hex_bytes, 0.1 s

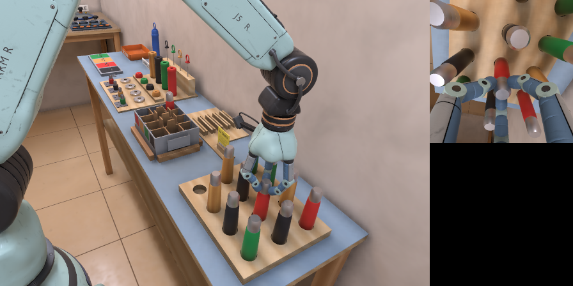R 127 421 464, 0 100 0, 96 0 27, 18, tips 0 -16 146, 15 9 146, -15 9 146. Base. Camera 518, 3 57 82, 100 -5 0

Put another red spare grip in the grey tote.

8008007F5800800800FA080080E7EE7F27F87F28197F17E9800800800
